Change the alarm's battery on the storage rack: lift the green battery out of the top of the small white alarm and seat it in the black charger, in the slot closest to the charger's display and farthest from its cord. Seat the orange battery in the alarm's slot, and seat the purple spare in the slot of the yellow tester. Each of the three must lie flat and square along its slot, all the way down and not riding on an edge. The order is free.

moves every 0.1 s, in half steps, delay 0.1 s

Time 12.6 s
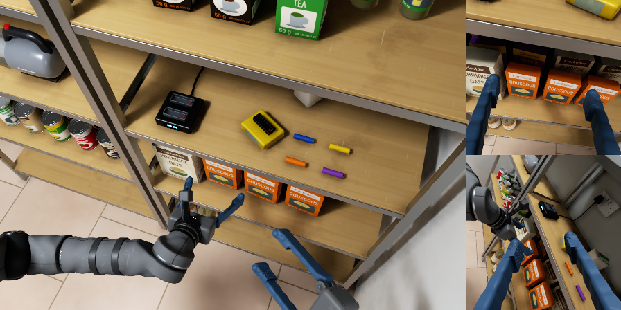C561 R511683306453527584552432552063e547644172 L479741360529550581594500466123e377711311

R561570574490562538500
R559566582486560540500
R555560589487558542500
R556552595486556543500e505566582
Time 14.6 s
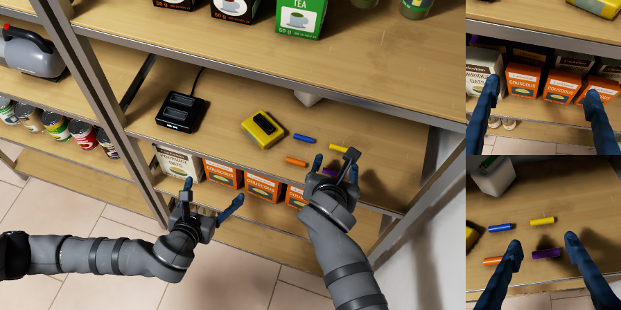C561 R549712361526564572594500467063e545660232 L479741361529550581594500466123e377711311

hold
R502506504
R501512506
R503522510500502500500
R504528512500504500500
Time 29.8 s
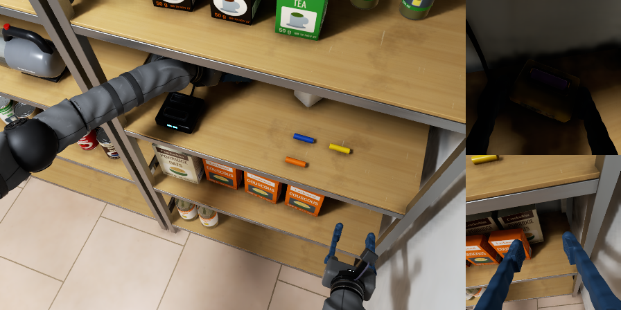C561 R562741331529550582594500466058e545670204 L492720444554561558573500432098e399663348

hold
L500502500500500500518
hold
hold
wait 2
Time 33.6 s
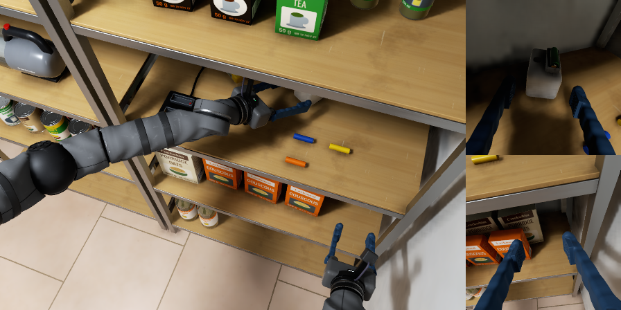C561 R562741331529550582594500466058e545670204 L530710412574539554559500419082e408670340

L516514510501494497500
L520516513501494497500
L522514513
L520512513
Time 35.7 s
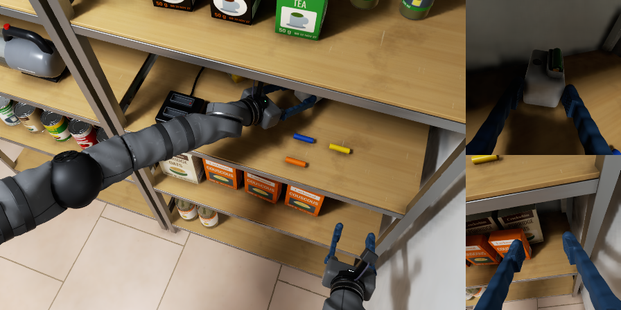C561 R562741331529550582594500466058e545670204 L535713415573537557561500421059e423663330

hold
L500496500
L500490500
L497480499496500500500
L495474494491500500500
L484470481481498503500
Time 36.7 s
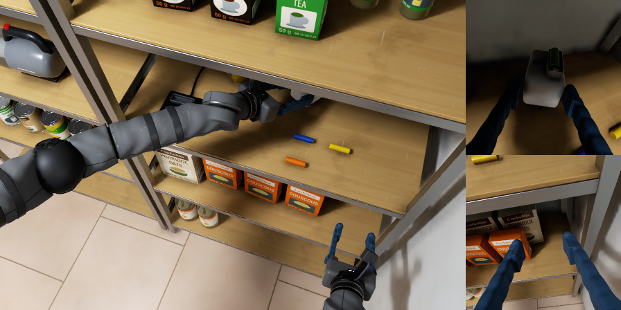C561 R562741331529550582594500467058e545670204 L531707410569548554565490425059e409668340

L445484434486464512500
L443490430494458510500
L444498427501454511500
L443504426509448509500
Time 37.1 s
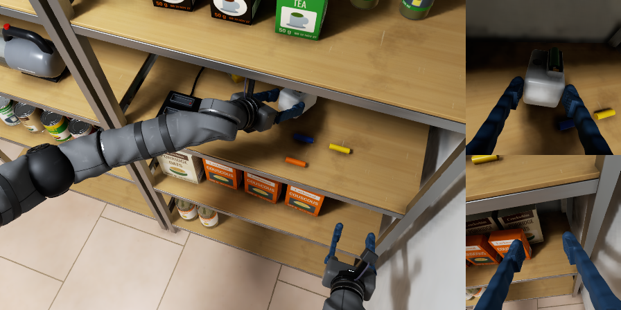C561 R562741331529549582594500467058e545670204 L522705399555557561579489439059e406676338

L442510424515444508500
L440516420523442506500
L442520419529442504500
L449522425531448500500
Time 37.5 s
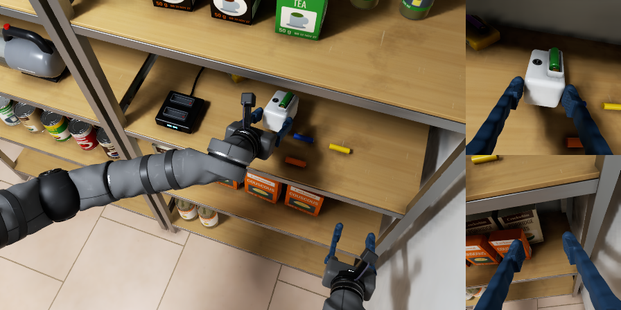C561 R562741331529550582594500466058e545670204 L513707387532554578593496464059e411685326

L458524434530456498500
L468524449526468498500
L479524461519480497500
L487518478513490498500
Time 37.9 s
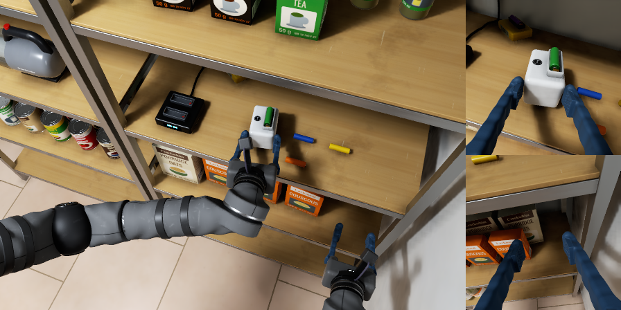C561 R562741331529550582594500466058e545670204 L507711377513541590599500486059e415691314

L494512487
L497508495504498500500
hold
hold
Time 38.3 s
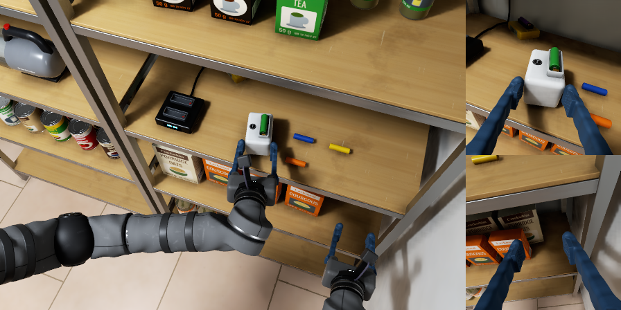C561 R562741331529550582594500466058e545670204 L506713375510537592599500489059e416692312

hold
L500502500500500500523
hold
hold
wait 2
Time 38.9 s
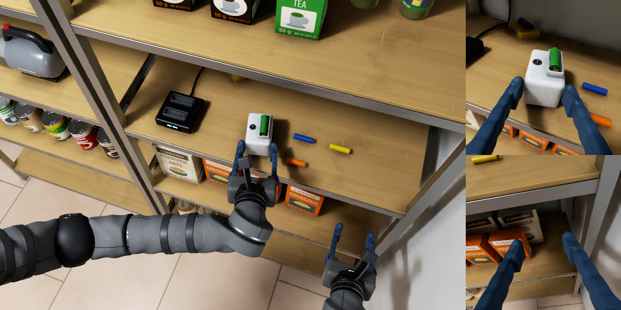C561 R562741331529550582594500466058e545670204 L506714375510537592599500489070e416692312

hold
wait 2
L498490496
L499482494
L499466494503506496500
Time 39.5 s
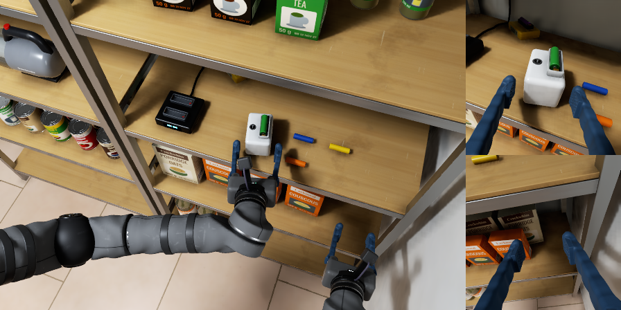C561 R562741331529550582594500466058e545670204 L506713375510537592599500489082e416692312

L501456497507516492500
L502452508514534488500
L506456517520550486500
L508462521522562485500
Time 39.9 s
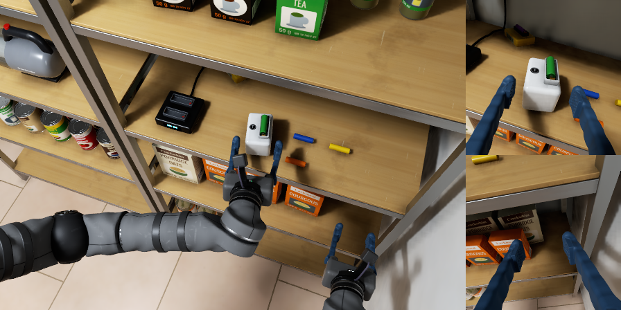C561 R562741331529549582594500467058e545670204 L506707375521532592598497479082e407694319

L511470522521568488500
L512476519520570490500
L512480519517570494500
L512482516516568496500
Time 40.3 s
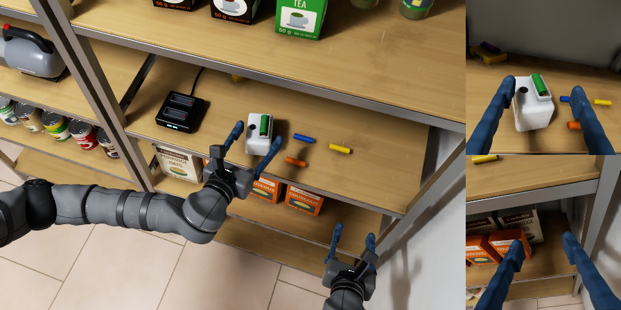C561 R562741331529549582594500467058e545670204 L508701378554519582584495446082e387689337

L512484516515566499500
L512486514513562500500e426418575
L510486515512562501500
L510486515510560502500
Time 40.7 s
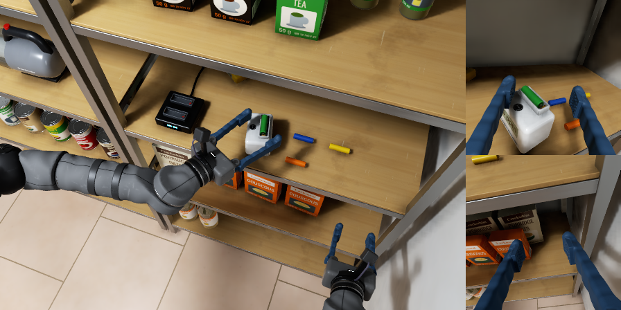C561 R562741331529550582594500467058e545670204 L510699381579513560561500420082e375677349

L509488513508558503500
L511488513506554504500
L512490510505552506500
L511492508504548507500
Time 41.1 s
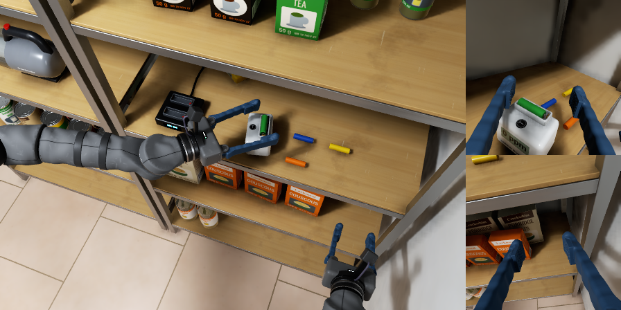C561 R562741331529550582594500466058e545670204 L512696383593511534534504406082e369670354

L511494508502544508500
L510498506497544508500
L509498505495542509500
L510500502493540508500
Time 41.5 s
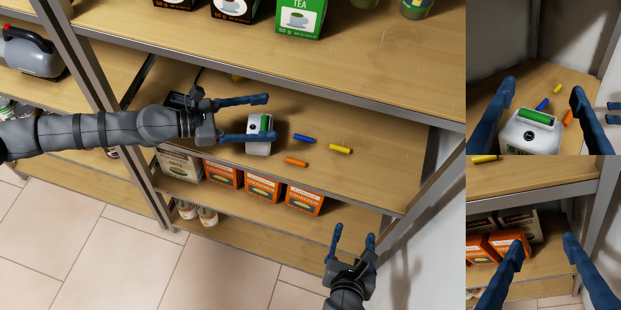C561 R562741331529550582594500466058e545670204 L514695384598515511510506401082e371673352

L510500502493534508500
L511502499492526506500
L511506499492518506500
L506510499
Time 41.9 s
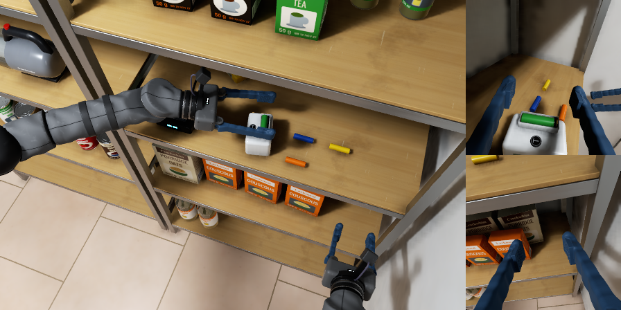C561 R562741331529550582594500466058e545670204 L515696385598519492492502400082e378672351

L504510500
L502508499499502503500
hold
hold
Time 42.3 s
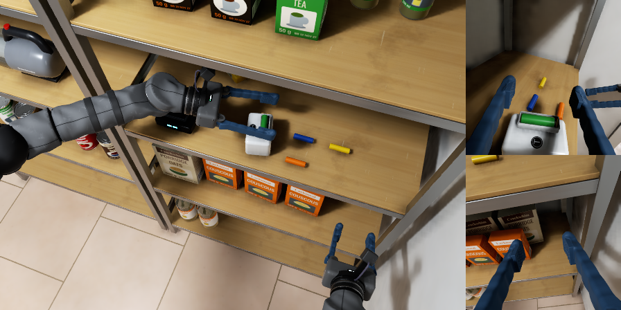C561 R562741331529550582594500466058e545670204 L516697385597520489488500401082e380671351

hold
hold
L500502500500500500474
L502506499
L504510498
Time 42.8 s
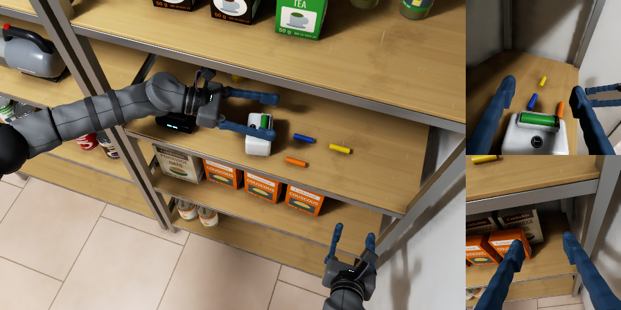C561 R562741331529550582594500466058e545670204 L516697385597521489488500401082e381671351

L505512497
L504514498
L504514498
L502514499500502500500
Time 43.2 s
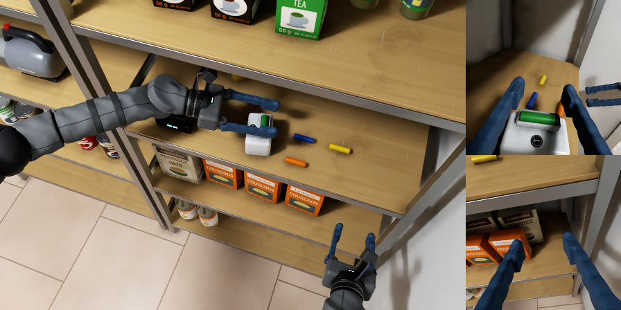C561 R562741331529550582594500466058e545670204 L516699384597521488488500401056e382672350

L502514499
L500514500
L500514500
L500514500
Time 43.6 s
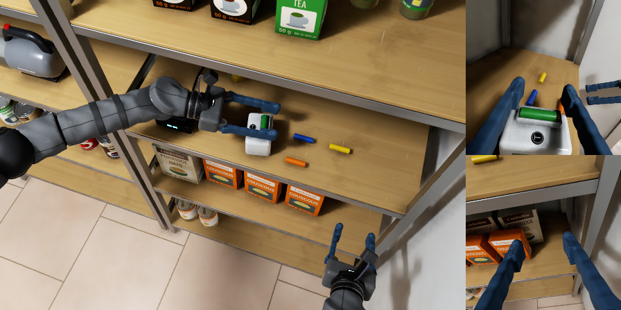C561 R562741331529550582594500466058e545670204 L517702384597521488487500401056e383673350

L500512500
L500510500
L500508500
L500508500
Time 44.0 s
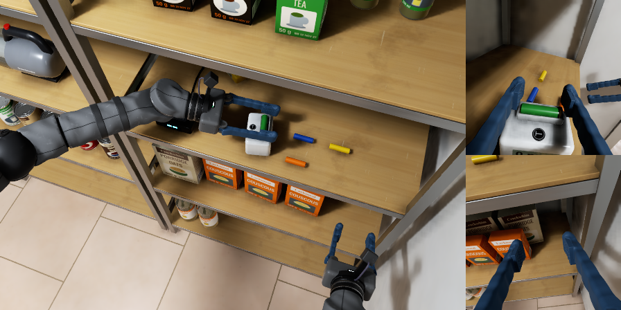C561 R562741331529550582594500466058e545670204 L517703384597521488487500401056e384674349

L500508500
L500510500
L500500500
hold
hold
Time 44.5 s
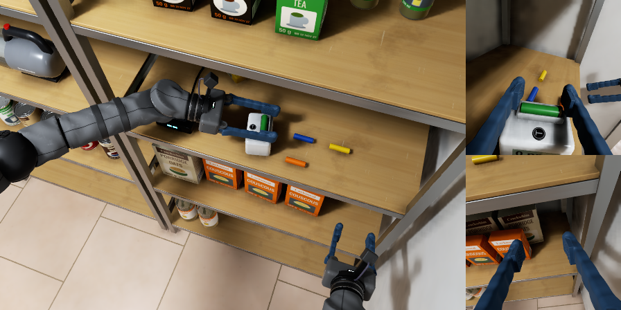C561 R562741331529550582594500466058e545670204 L517703384597521488487500401056e384674349

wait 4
L500498500
hold
L500496500
hold
hold
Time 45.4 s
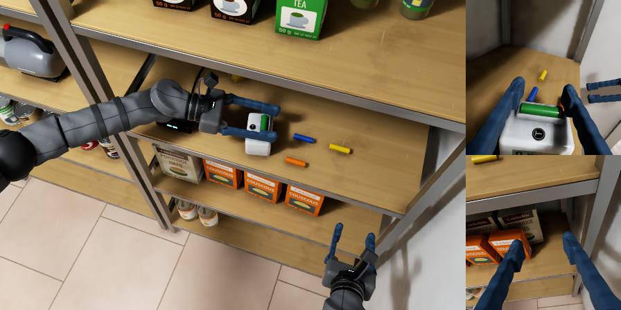C561 R562741331529550582594500466058e545670204 L517703384597521488487500401056e383674349

hold
L502500499500500500474
hold
hold
L500500500
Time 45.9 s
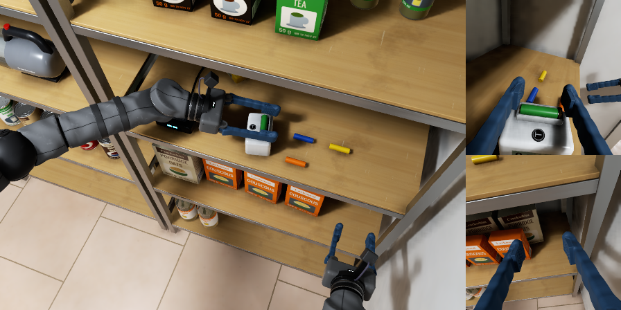C561 R562741331529550582594500466058e545670204 L517703384597521488487500401042e384674349

hold
hold
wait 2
L500490500
L498480501502498499500
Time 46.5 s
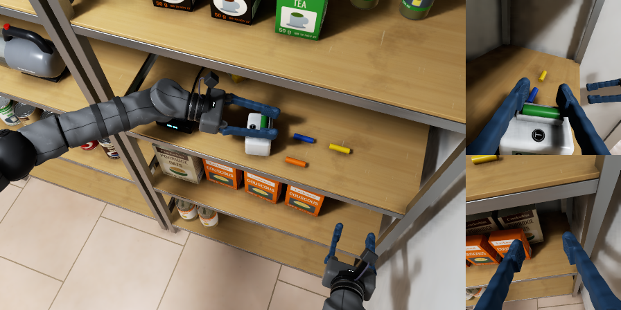C561 R562741331529550582594500466058e545670204 L517703384597521488487500401040e383674349

L487470504504492496500
L471468510506486490500
L451474518510472484500
L435478526512460479500
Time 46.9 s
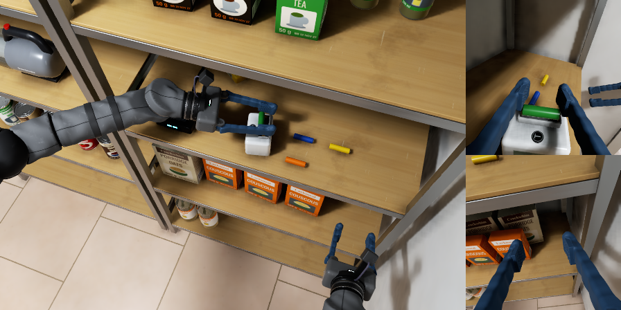C561 R562741331529550582594500467058e545670204 L513698385598518495494503400040e376675350

L423484529511450477500
L416488533508444476500
L414494534505440478500
L412498535501438479500
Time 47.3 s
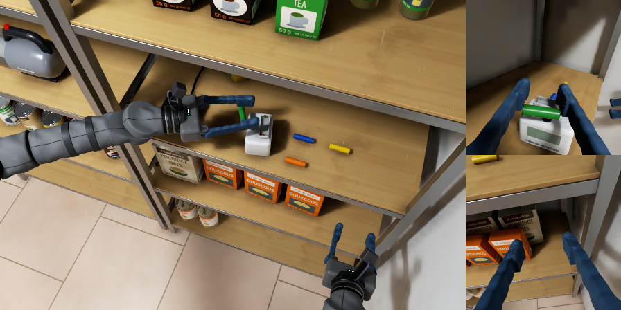C561 R562741331529549582594500467058e545670204 L501697390597506523523508403040e360684345

L411498537497438481500
L410502538495436485500
L408504539491434487500
L406508540487432491500
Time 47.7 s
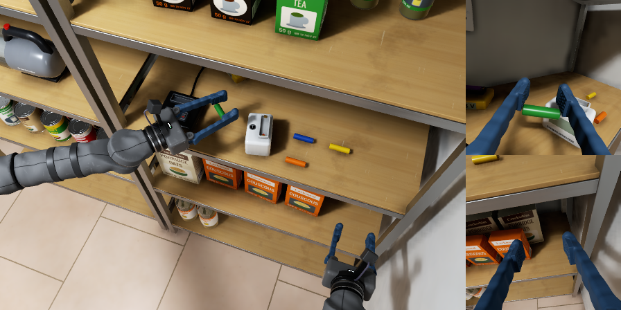C561 R562741331529549582594500467058e545670204 L487697396584498554554502416040e352692339

L404512541484432495500e498556443
L404514541480432501500
L405518538477434507500
L407520537475436512500
